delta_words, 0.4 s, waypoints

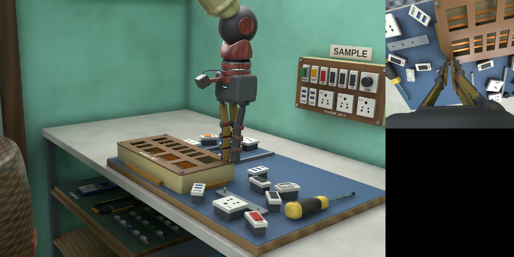R 96 298 947, 1 100 0, -47 0 88, 7. Camera 380, 1 25 97, 100 -2 0

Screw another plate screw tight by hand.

R up 1 near 6 tipaway 1 cw 57 close 2
